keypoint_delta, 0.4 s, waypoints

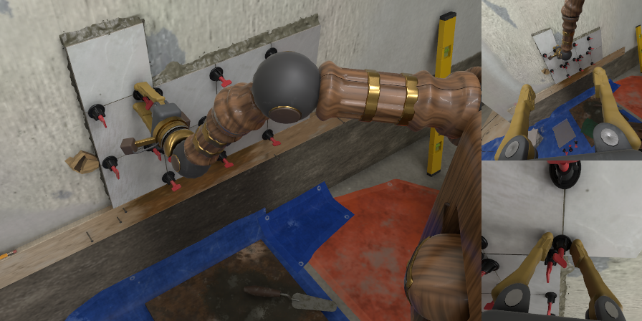R -205 650 814, -54 1 84, 18 -97 13, 32. L -24 579 255, -20 7 98, 98 7 19, 100. Camera 1373, 0 72 70, 100 0 0

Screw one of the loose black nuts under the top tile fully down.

R504500503488494493512506508 L500500500500500500500500500
